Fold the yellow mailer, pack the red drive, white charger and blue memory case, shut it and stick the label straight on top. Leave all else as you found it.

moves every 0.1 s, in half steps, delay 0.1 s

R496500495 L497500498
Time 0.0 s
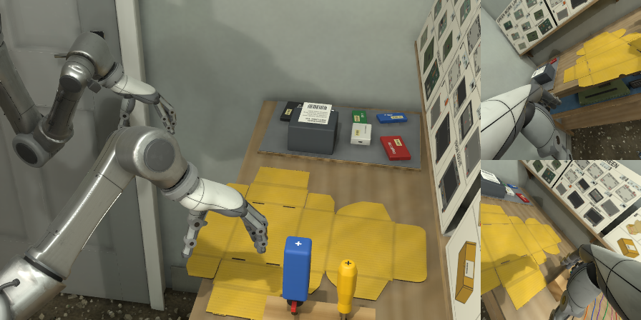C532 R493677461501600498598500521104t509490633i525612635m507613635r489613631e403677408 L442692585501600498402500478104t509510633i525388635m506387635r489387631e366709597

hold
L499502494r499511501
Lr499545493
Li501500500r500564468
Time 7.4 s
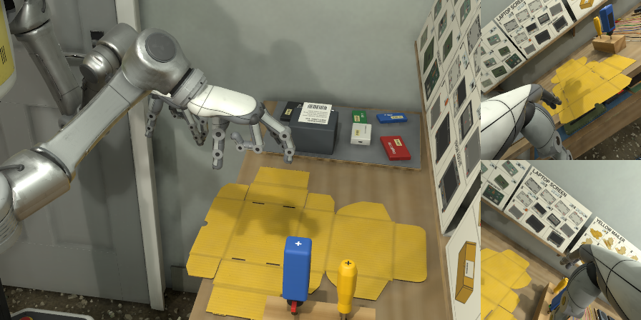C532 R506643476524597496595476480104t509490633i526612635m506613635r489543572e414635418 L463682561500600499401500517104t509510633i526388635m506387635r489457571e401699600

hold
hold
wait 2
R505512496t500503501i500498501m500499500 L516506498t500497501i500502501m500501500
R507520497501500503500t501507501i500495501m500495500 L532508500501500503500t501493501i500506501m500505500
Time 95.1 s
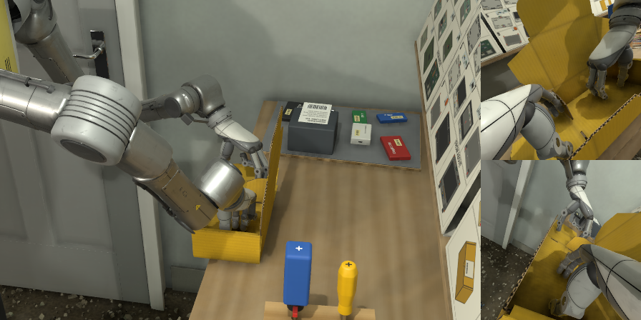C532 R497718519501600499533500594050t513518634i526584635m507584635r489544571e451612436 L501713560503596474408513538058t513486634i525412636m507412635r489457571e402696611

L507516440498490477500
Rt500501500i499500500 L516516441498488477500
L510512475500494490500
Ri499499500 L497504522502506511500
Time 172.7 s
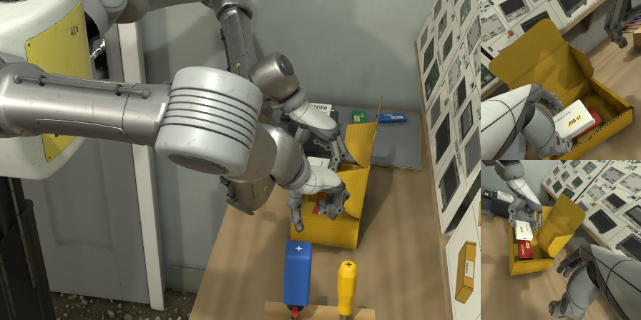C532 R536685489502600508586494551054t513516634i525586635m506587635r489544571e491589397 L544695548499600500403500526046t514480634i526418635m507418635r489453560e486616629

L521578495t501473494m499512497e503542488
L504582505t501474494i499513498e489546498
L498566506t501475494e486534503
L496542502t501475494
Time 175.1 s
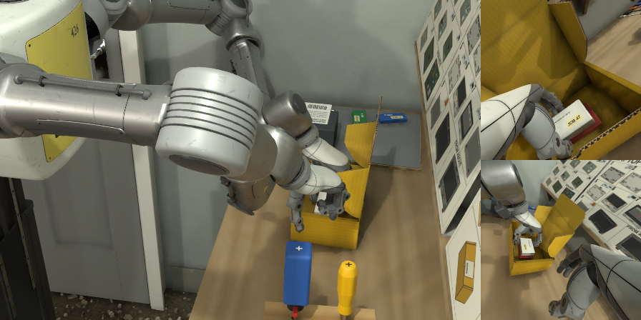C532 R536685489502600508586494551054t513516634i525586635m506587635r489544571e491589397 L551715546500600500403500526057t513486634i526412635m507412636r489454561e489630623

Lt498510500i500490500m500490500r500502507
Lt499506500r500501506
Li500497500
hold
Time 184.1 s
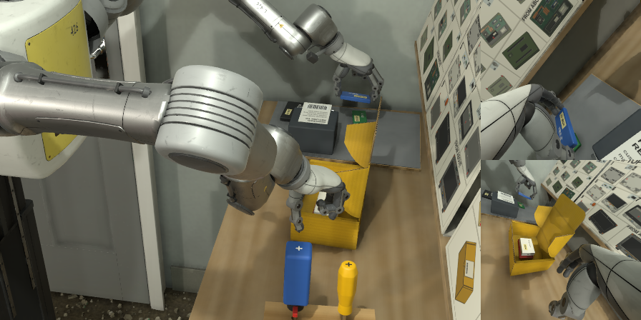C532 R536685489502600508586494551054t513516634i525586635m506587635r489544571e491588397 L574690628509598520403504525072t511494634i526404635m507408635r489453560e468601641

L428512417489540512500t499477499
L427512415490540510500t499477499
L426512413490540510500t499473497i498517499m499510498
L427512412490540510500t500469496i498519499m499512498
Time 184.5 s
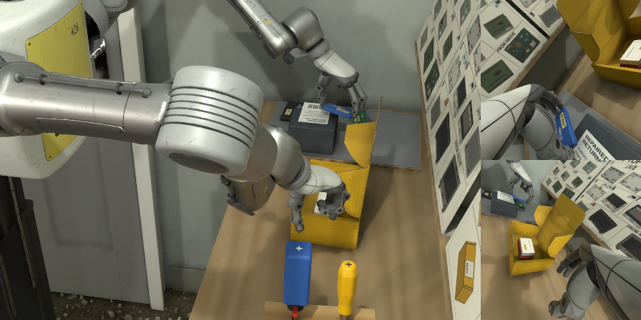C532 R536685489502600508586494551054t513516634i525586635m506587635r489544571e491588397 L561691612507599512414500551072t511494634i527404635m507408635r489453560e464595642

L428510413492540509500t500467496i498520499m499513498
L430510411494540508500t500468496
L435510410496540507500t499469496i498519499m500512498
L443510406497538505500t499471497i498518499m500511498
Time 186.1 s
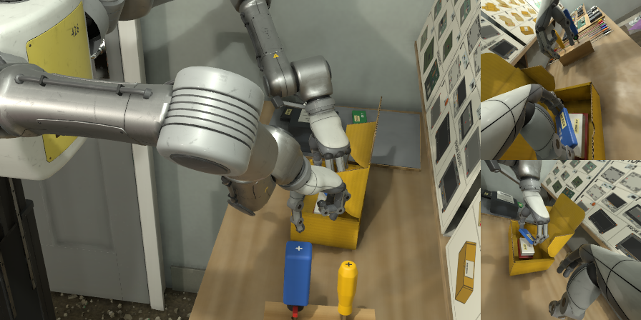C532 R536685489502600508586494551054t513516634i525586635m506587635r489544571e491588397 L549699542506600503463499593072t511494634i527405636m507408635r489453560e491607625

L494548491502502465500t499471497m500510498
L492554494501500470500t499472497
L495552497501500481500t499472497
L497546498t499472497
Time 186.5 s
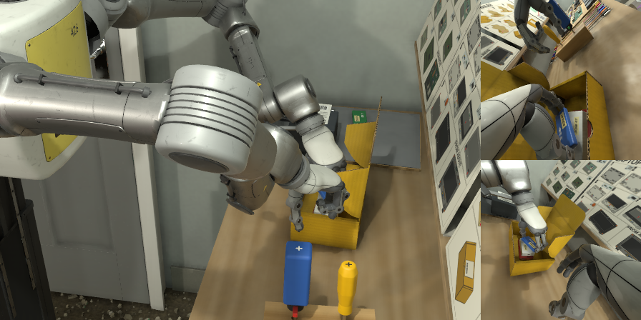C532 R535685490502600508586494551054t513516634i525586635m506587635r489544571e491588397 L550708540527596505464506593072t511494634i527405636m508408635r489453560e486626627

L496534499t499472497i497517499
L496536502t502470497i498515499m499510499
Lt502470498
Lt502470498i499513500m500509500
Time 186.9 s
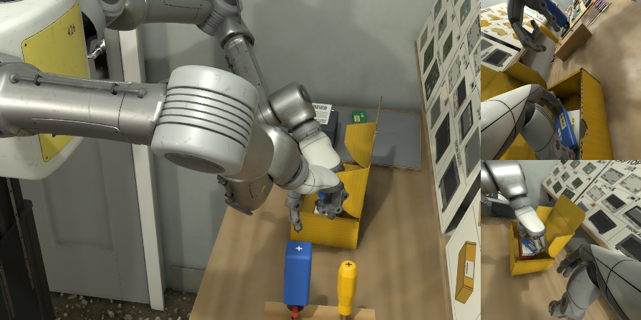C532 R535685489502600508586494551054t513516634i525586635m506587635r489544571e491589397 L550710539531595504465507593072t511496633i526406635m506409633r489453560e484631627

L497534505t502471498
Lt502472499i499512500m500508501
Re511492527 Lt502472498
Re506522506 Lt502471498
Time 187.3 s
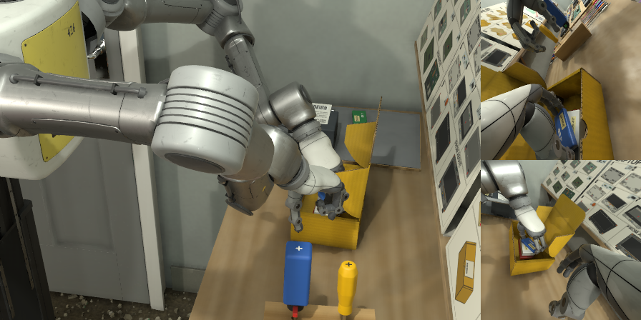C532 R535685489502600508586494551054t513516634i525586635m506587635r489544571e491589397 L550710539531595504465507594072t511496633i526406635m506409633r489453560e484631626

Re501552488 Lt502470498i499514500m501509500
Re496578481 Lt502469498
Re495588487 Lt502469498
Re490604490 Lt502469497m500510500
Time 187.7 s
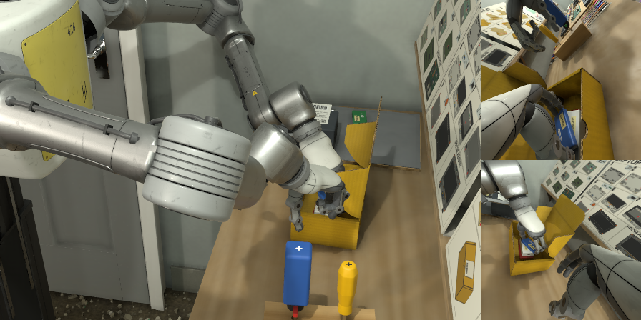C532 R535685489502600508586494551054t513516634i525586635m506587635r489544571e489600391 L550710539531595504465507593072t511496633i526406636m506409633r489453560e484631626

Re487608498 Lt502468497i499514499
Re482614505 Lt502468497
R500504500e480620518 Lt502468497
Re479624531 Lt502469497
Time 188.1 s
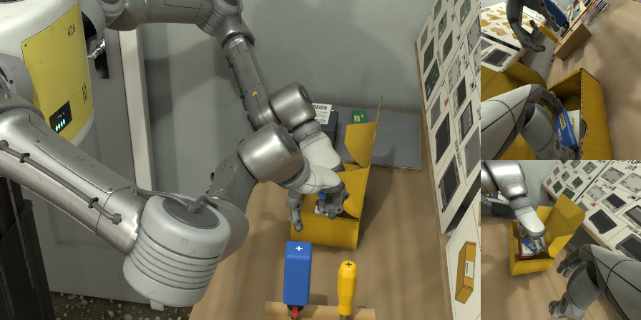C532 R535685489502600508586494551054t513516634i525586635m506587635r489544571e483623385 L550710539531595504465507593072t511496633i526406635m506409633r489453560e484631626

Re476626546 Lt502470498m501509500
Re471628560 Lt502471498i499513500
Re468624575 Lt502471498
Re467620591 Lt502472499i499512500m500508501
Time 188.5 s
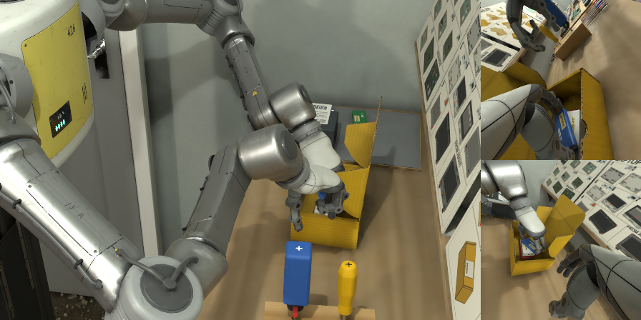C532 R535684489502600509586494551054t513516634i525586635m506587635r489544571e474649388 L550710539531595504465507593072t511496633i526406635m506409633r489453560e484631626

Re468614608 Lt502472499
R502504501e468604623 Lt502471498i499513500
Re467592637 Lt502470498m501509500
Re472570638 Lt502468497i499514499m501510500
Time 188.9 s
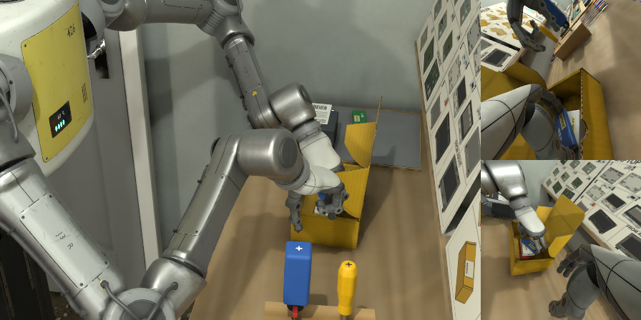C532 R535685489502600509586494551054t513516634i525586635m506587635r489544571e462674404 L550710539531595504465507594072t511496634i525406635m506409633r489453560e484631626

R502504501e489536599 Lt502468497
Lt502468497
Lt502469498i499514500
Lt502470498m500510500
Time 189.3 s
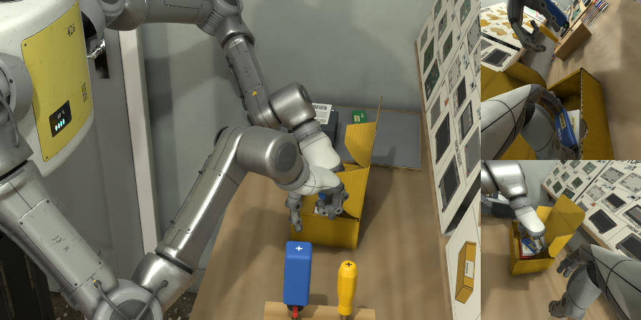C532 R535685489502600509586494551054t513516634i525586635m506587635r489544571e455685420 L550710539531595504465507593072t511496633i525406635m506409633r489453560e484631626

Lt502471498i499513500m500509500
L501502498500500500500t502471498
Lt502471498
L501504498t502472498
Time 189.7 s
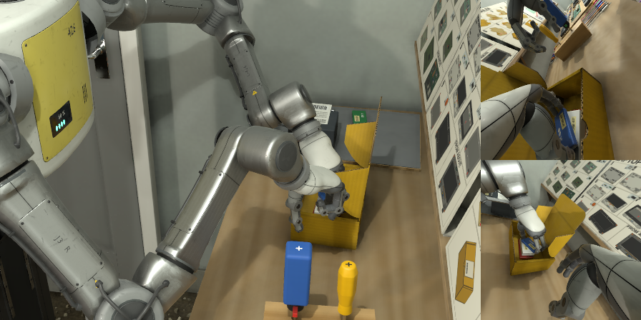C532 R536685489502600508586494551054t513516634i525586635m506587635r489544571e456685420 L551709539531595504465507593072t511495634i526405635m506408634r489453560e484631626

Lt502472498i499515500
Lt502473498m500510499
Lt502473498
Lt502473498i499516499
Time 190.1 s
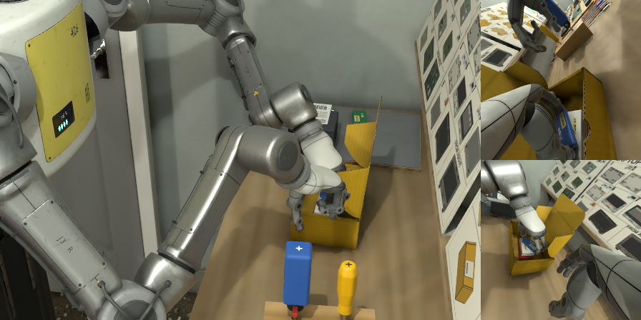C532 R536685489502600508586494551054t513516634i525586635m506587635r489544571e456685420 L551709539531595504465507593072t511494634i526404636m506408635r489453560e484631627

L498500499500500500500t502473498
Lt502473498
Lt502473498
Lt502473498
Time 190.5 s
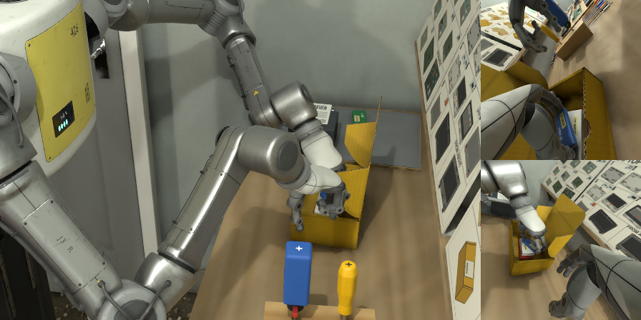C532 R536685489502600508586494551054t513516634i525586635m506587635r489544571e456685420 L551709539531595504465508593072t511494634i526404635m507408635r489453560e484631627

Lt502473498
R506506499e526486515 Lt501486500i499508500m500505499
R521512505503502499500e537476503 Lt500499500i500500501m500501500
R542522506506504499500e546466493 Lt500501500i500499500m500499500
R556530506511506498500e548462494
R560532504512506496500e540472508 L494510498501500503500t500501500i500500499m500498500
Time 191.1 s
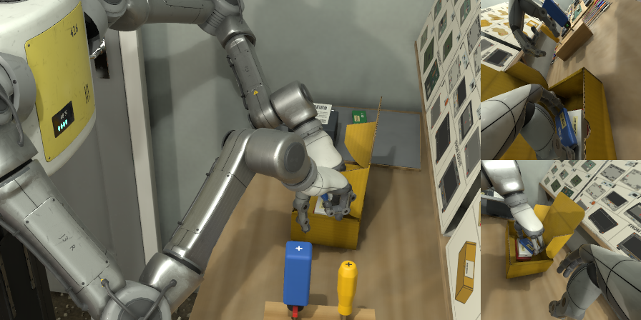C532 R540687491502600510586493550054t513516634i525586635m506587635r489544571e459682417 L551709539531595504465508593074t511496634i526403636m507408635r489453560e484631627

R548526504509506497500 L492522502502500511500t500501500i500499500m500498500
R529516503507504497500 L492520504500500522500t499505500i500495500m500494500
L495506504498498532500t499507500i499493500m500489500r500502505
R503506499 L496488502495492535500i499496500m500492500r500503507
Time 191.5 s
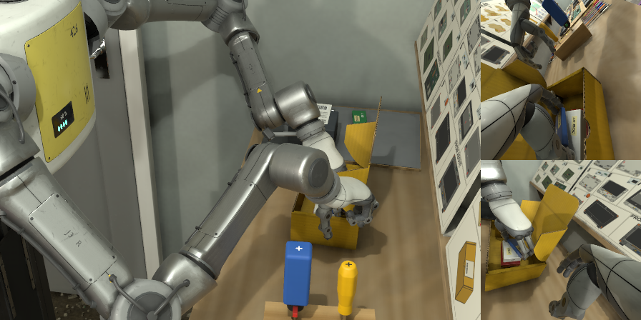C532 R550692492504599515588489546054t513516634i525586635m506587635r489544571e462679417 L551710539524597505465504594078t511497634i526401635m506405635r489453560e487627625

L496466499494486530500t499504500i499499500r500502508
L488448499495478521500t500499500i500501500r500501506
L481438499498470511500t500497500m500501500
L478432497498464503500r500500502
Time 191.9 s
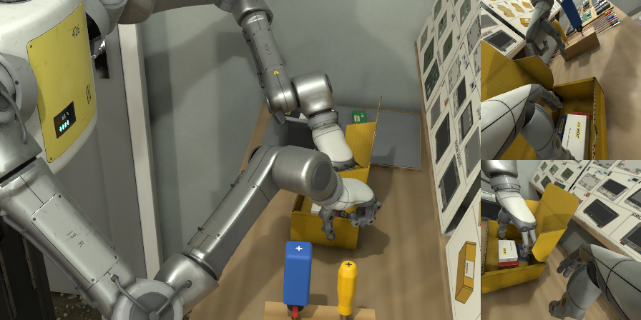C532 R551692492504599516588489546054t513516634i525586635m506587635r489544571e462679417 L550704540504600503456499590091t510504634i525397635m506397635r489456569e492614623

L478430497498460499500r500500501
L482434498499460497500r500500501
R499502497 L488438497499460494500
L493438496496462492500
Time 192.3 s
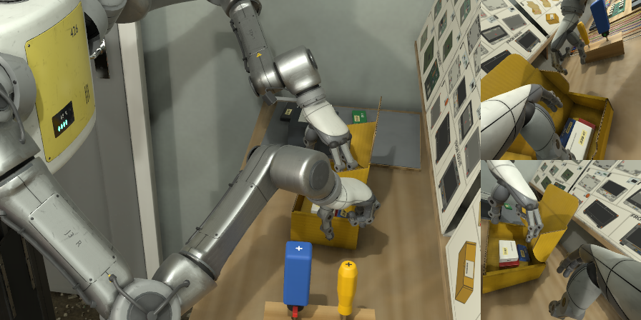C532 R551692492504599516588489546054t513516634i525586635m506587635r489544571e462679417 L546690541503600502433501574087t510501634i526397635m506398635r489456571e487613629

L494440494494462491500e478482519
L494440494493462488500
L494442494493462488500
L496442495493462488500
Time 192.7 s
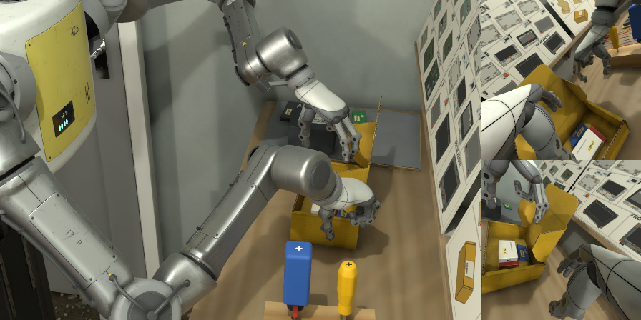C532 R551692492504599516588489546054t513516634i525586635m506587635r489544571e462679417 L546676540509600499415508553087t510501634i526397635m506398635r489456571e484612631

L497442493495462489500
L506438492496468488500
L521432487496478485500
L538430483497488483500
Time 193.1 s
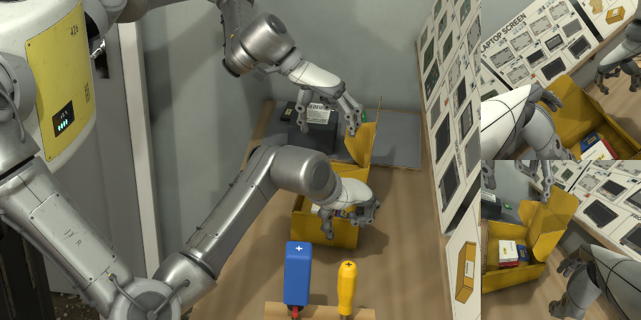C532 R551692492504599516588489546054t513516634i525586635m506587635r489544571e462679417 L547664540518598498406518528087t510501634i526397635m506398635r489456571e486612629

L555434479497496483500e507466497
L571450478498498489500e509476494
L581472477499500494500e517486485
L575488478
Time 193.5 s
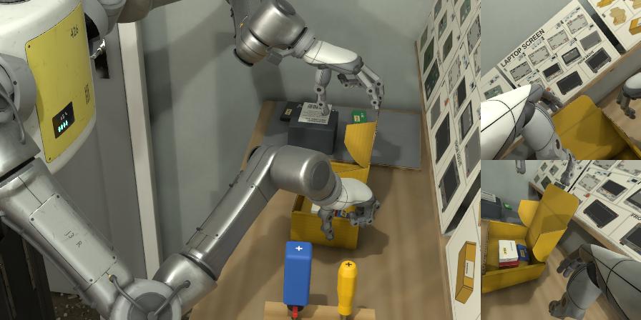C532 R551692492504599516588489546054t513516634i525586635m506587635r489544571e462679417 L558650536528596496407528522087t510501634i526397635m506398635r489456571e491609625

L554498484
L530496491
L509500494
hold
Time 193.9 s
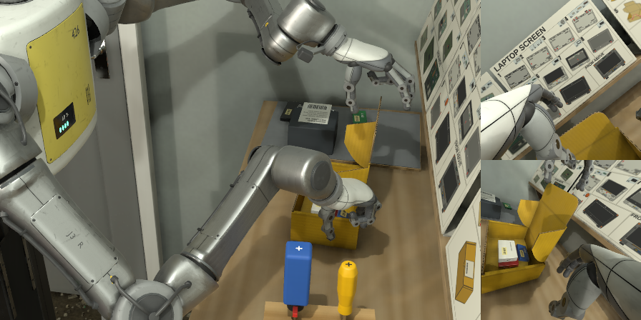C532 R551692492504599516588489546054t513516634i525586635m506587635r489544571e462680417 L571648533528596496407528523087t510501634i526397635m506398635r489456571e496609620

hold
hold
hold
hold
R499500497 L498502496
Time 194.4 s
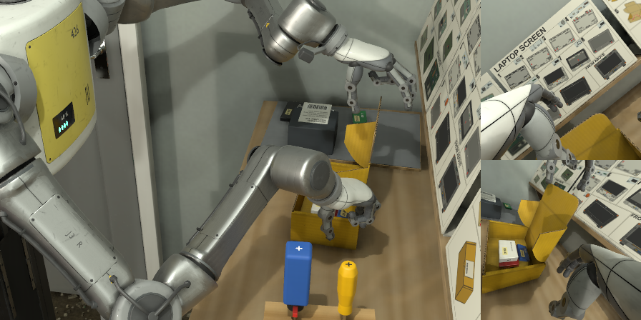C532 R551692492504599516588489546054t513516634i525586635m506587635r489544571e462680417 L571648533529596496407529523087t510501634i526397635m506398635r489456571e497609620

hold
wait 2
Re513496535
Re502508562
Re494518583
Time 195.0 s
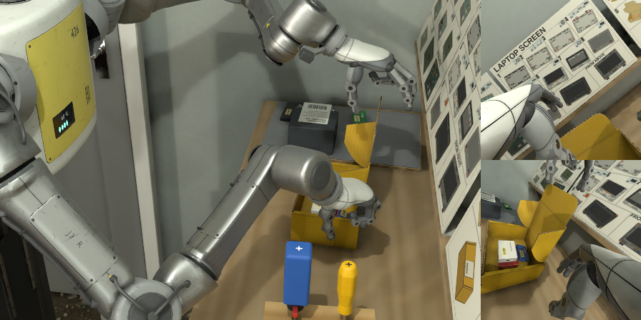C532 R551692492504599516588489546054t513516634i525586635m506587635r489544571e462680418 L571648533529596496407529523087t510501634i526397635m506398635r489456571e497609620

Re493520592
R496502499500500500500e499512579
Re509500552
R499500497
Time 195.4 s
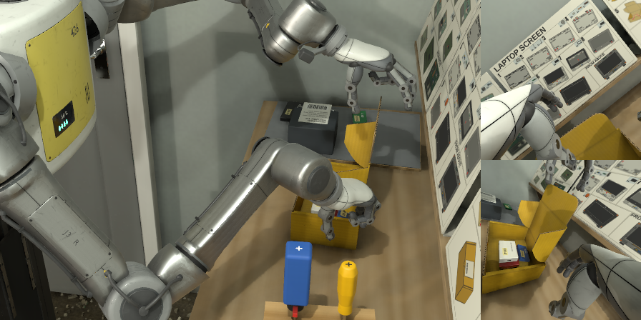C532 R551692492504599517588489546054t513516634i525586635m506587635r489544571e457686430 L571649533529596496407529522087t510501634i526397635m506398635r489456571e497609620

hold
hold
hold
R501510503505500503500 L500496507498502503500t501496500i500504500m500504500
